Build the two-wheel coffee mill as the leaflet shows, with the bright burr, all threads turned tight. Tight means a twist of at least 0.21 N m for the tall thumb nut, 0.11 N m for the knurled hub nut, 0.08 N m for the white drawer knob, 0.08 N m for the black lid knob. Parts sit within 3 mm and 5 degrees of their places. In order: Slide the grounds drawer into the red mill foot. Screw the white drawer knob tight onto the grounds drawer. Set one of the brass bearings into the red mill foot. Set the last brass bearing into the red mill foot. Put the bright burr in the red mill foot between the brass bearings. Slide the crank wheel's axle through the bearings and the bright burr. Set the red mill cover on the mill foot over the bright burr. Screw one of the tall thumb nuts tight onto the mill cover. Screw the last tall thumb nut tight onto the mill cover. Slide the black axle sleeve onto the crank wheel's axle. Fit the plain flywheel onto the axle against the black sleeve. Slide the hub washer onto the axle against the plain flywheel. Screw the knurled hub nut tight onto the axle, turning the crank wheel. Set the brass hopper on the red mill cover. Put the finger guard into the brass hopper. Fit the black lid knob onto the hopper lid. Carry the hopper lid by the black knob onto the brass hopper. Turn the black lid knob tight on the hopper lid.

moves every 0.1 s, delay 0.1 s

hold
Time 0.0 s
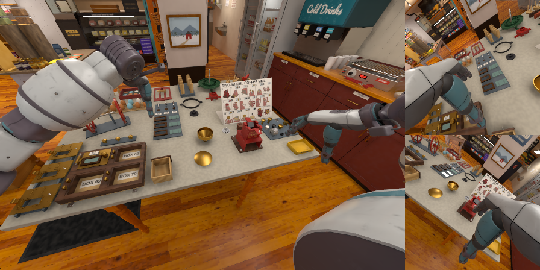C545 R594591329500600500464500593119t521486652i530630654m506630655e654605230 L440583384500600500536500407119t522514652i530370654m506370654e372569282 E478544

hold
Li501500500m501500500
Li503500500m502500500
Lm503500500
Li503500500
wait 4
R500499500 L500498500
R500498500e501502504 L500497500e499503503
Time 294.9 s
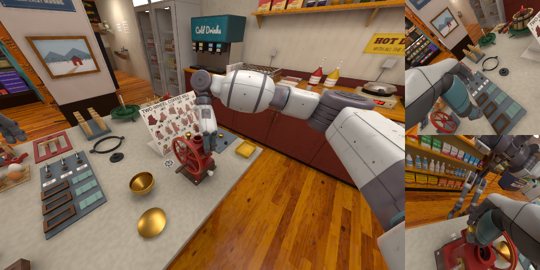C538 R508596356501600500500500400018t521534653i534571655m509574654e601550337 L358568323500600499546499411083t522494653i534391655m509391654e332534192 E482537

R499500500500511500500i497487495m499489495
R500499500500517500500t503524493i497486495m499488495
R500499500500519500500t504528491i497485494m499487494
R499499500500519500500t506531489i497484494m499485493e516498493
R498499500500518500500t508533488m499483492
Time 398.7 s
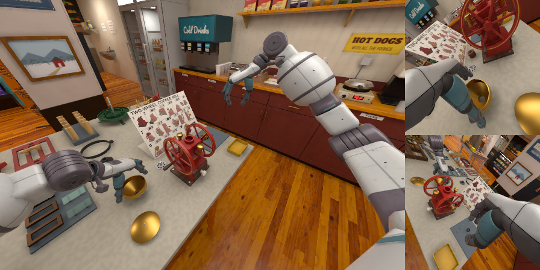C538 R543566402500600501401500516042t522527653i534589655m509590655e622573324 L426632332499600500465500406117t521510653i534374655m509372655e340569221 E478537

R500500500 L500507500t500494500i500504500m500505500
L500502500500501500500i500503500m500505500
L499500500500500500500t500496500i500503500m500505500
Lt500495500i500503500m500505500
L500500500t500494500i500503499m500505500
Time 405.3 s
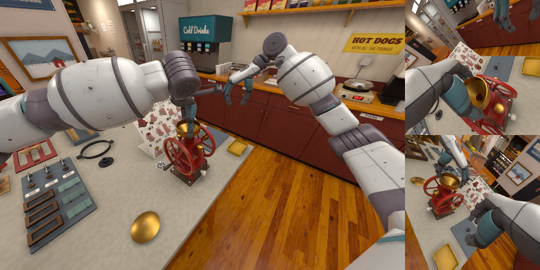C538 R543567402500600501401500516042t522527653i534589655m509590655e622573324 L487578365498600500517501401096t522498653i534383655m509382654e387542292 E478537

L500498500500500500500
L499498500
hold
hold
Lt500469499
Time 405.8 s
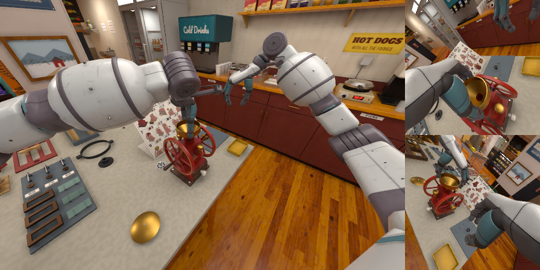C538 R543567402500600501401500516042t522527653i534589655m509590655e622573324 L487579365498600500517500401096t522498653i534383655m509382654e387542292 E478537

hold
hold
L500499500
L500501500
L500502499
L500503499
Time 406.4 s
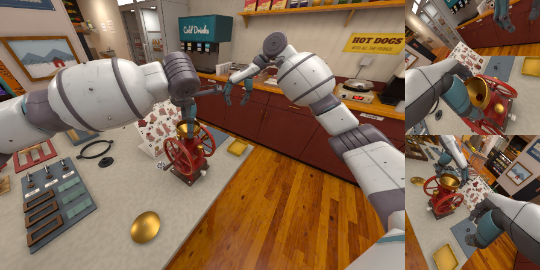C538 R543567402500600501401500516042t522527653i534589655m509590655e622573324 L487579365498600500517501401096t522498653i534383655m509382654e387542292 E478537

L500503499
L500503500
L500503500
L500503500
L500502499
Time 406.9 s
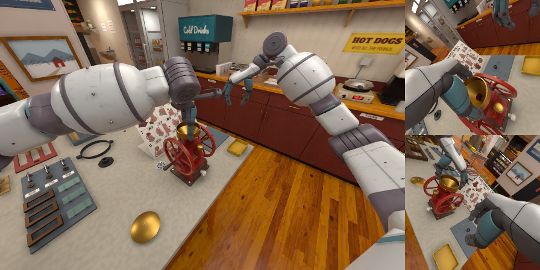C538 R543567402500600501401500516042t522527653i534589655m509590655e622573324 L487582365498600500517501401096t522498653i534383655m509382654e386544292 E478537

hold
L500501499499500500500
hold
L501501500
L500498500500500500500
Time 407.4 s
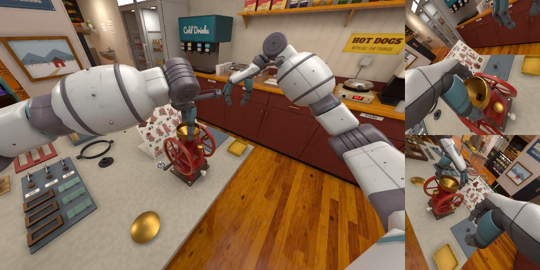C538 R543567402500600501401500516042t522527653i534589655m509590655e622573324 L487582365498600500517500401096t522498653i534383655m509382654e386544292 E478537

hold
hold
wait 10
L500500500t500475500i499512501m500513500
L501503499t500491500i500504500m500505500
Lt500501500i500499500m500499500
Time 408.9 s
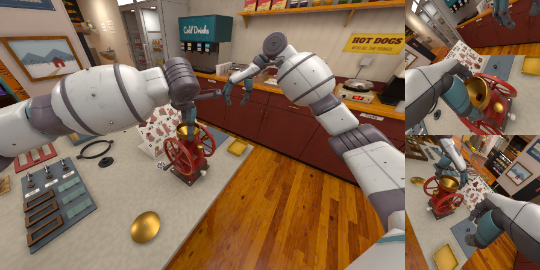C538 R543567402500600501401500516042t522527653i534589655m509590655e622573324 L487582365498600500517500402096t522498653i534383655m509382654e386544292 E478537

L500503500499501500500
Li500499500
L500502500500500500500t500500501m500499500
Lt500502500i500498500m500497500
Lt500507500i500498501m500494500
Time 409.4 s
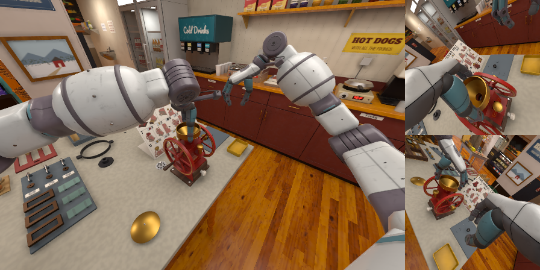C538 R543567402500600501401500516042t522527653i534589655m509590655e622573324 L487582365498600500517500401101t521501654i534381655m509380654e386545292 E478537

Lt500511499i500494500m500491500
Lt500510499i499495500
Lt500505499i500494499m500496500
Li500496499
L500498500
L500493500i500499500
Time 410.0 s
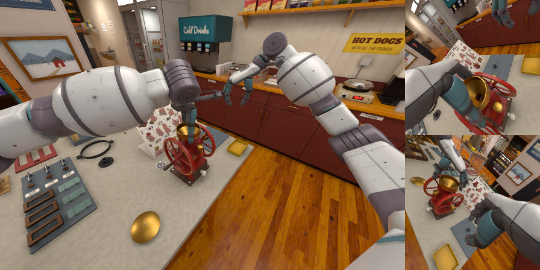C538 R543567402500600501401500516042t522527653i534589655m509590655e622573324 L487583365498600500517500401119t521513652i534371654m509370654e386545292 E478537

L499486500t500499500i500502500m500502500
L497477501t500496501i500505501m500505500
L491470502t500493501i500508500m500509500
L472473505500501500500t500491501i500510500m500510500e483486487
L451480509501502500500t500489500i500510500m500511500e468491475
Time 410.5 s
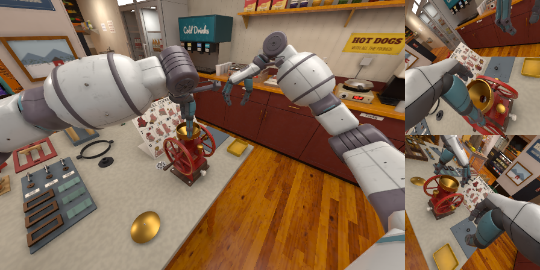C538 R543567402500600501401500516042t522527653i534589655m509590655e622573324 L485574365498600500517500401113t522509653i534376655m509375654e386541292 E478537

L436487511502503500500t500489500i500510500m500511500e459498466
L433490511502503499500t500489500i500510500m500511500e460503464
L438495511502503499500t500490500i500511500m500511500e466506467
L446503510501503500500t500489500i500511500m500511500e471510470
L458518508501503500500t500490500i500511500m500511500e478514475
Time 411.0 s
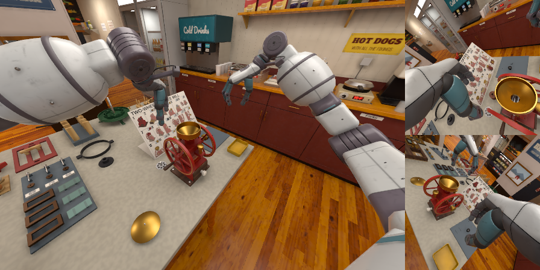C538 R543566402500600501401500516042t522527653i534589655m509590655e623573324 L458567371499600503512503401080t522493653i534393655m509392654e369539277 E478537

L469530506502503500500t500490500i500511500m500511500
L481547503502503500500t500490500i500511500m500511500
L491559501502503500500t500491500i500511500m500511500e491532487
L497566500502503500500t500491500i500511500m500511500e494533489
L500567500502503500500t500490500i500505500m500505500e496534490
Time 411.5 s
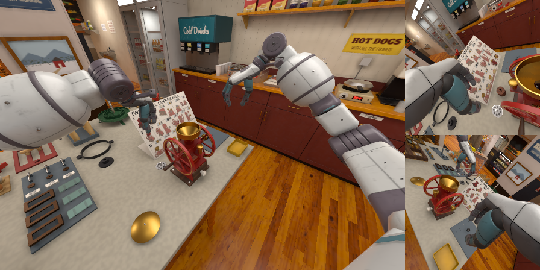C538 R543567402500600501401500516042t522527653i534589655m509590655e623573324 L443588374499600505506505400044t522476653i534412655m509411655e360554267 E478537

L500568500502503500500t500491500i500504500m500505500e498536490
L500567499502503500500t500494499i500505499m500504499e500535490
L500561499502503500500t500501500i500502500m500501500e501531491
L500552499501503500500t500499500m500501500
L500537500501502500500t500491498i499503499m500503499
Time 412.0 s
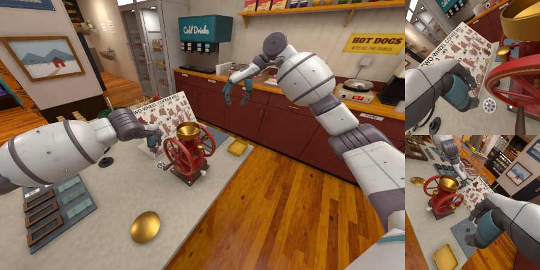C538 R543567402500600501401500516042t522527653i534589655m509590655e622573324 L443620374499600508501508400029t522468653i534419654m509418654e360570262 E478537

L500523500t500499500i500499500m500500501
L501509500t500501500m500499500
Lt500504501
L500499500
hold
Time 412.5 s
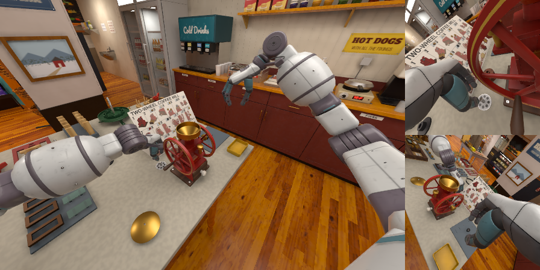C538 R543567402500600501401500516042t522527653i534589655m509590655e622573324 L443628374500600508500508400028t521466653i534418654m509418654e360573261 E478537

hold
hold
L500505500
L500512500
L500521500e502508499
L500526501e502510498
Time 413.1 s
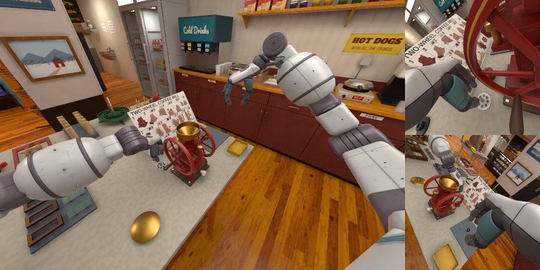C538 R543567402500600501401500516042t522527653i534589655m509590655e622573324 L443631374500600508500508400028t521467653i534418654m509418654e360574261 E478537

L500527501e502512498
L500524500t500498500i500501500m500501500e502512497
L500516500t500495500i500505500m500504500
L500510500t500495500
L500505500500501500500t500495500i500505500m500504500
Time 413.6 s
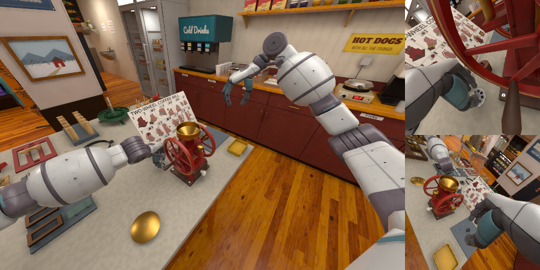C538 R543567402500600501401500516042t522527653i534589655m509590655e622573324 L444642374500600508500508400021t522463653i534422655m509421654e362580260 E478537

L500502500t500496500i500505500m500504500
L499500500501500500500t500496500i500505500m500504500
Lt500496500i500505500m500504500
L500500500t500496500i500505500m500504500
Lt500496500i500505500m500504500
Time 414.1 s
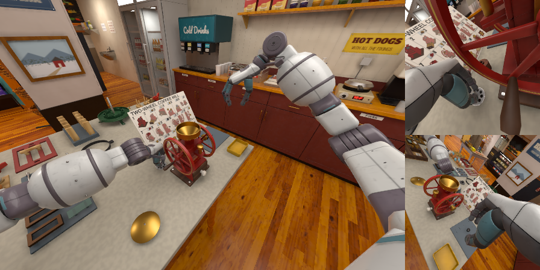C538 R543567402500600501401500516042t522527653i534589655m509590655e622573324 L443643374500600509499509400009t522457653i534429655m509426654e362581260 E478537

Lt500496500i500505500m500505500
Lt500495500i500506500m500505500
Lt500501500i500501500m500505500
Lt500499499i500502499m500500499
Lt500494498i499503499m500501499
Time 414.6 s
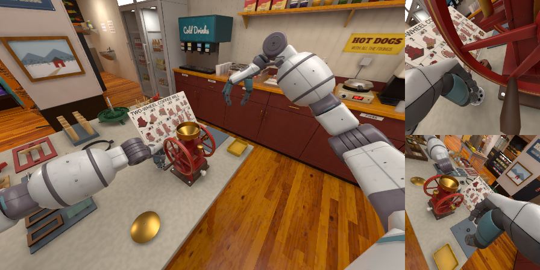C538 R543567402500600501401500516042t522527653i534589655m509590655e622573324 L443643374500600509499509400003t522456654i534433655m509432655e362581260 E478537

Lt501489497i499505498m500502498
Lt501491498i499504499
L500495500
L500486500
L494475497i499504498
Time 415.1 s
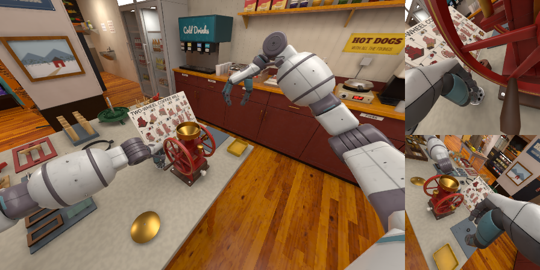C538 R543567402500600501401500516042t522527653i534589655m509590655e622573324 L444641374500600509499509400000t522452653i534434655m509431654e361580260 E478537

L484466491500501500500t500494498e485478489
L485457493499502500500t501493498m499504499e485473491
L500448504500503500500t501492497m499505498e495471506
L517441515500503500500t501491497i499504499e507472522
L525438521499503500500e513470529
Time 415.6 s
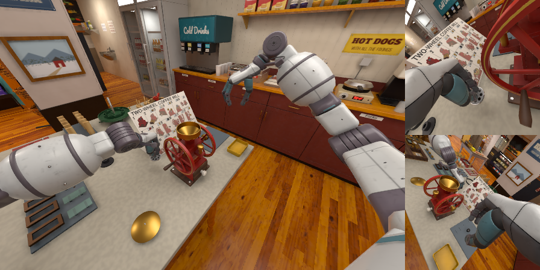C538 R543566402500600501401500516042t522527653i534589655m509590655e623573325 L441622374500600510496510401000t522452653i534435654m508431654e358571259 E478537

L527438522499503500500t500491497m500504498e516469531
L526438521500503500500i498504498e517468530
L524438520500503500500e519468529
L524436520e520467527
L526438519500503500500e522467527
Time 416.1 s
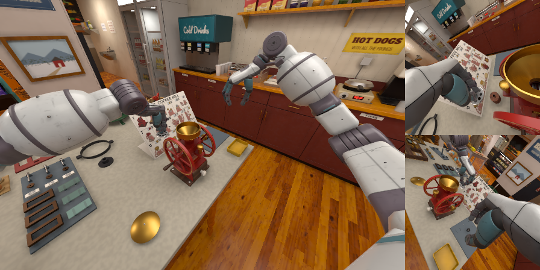C538 R543567402500600501401500516042t522527653i534589655m509590655e622573324 L455588385500600509491509401000t522451653i533435654m508431654e367552275 E478537

L527444515500503500500e521470524
L530451506501503500500e519475519
L532460493501503500500e514479513
L536473477e509485508
L539486463500503500500e506491505
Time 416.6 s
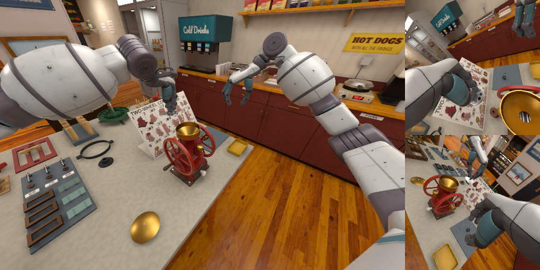C538 R543567402500600500401500516042t522527653i534589655m509590655e622573324 L470566384501600509486509401000t522451652i533435654m508431654e376540284 E478537

L542493455500503500500e504493503
L542500453500503500500e505496504
L533512461499502500500e504503504
L518520478e502509502
L505521493
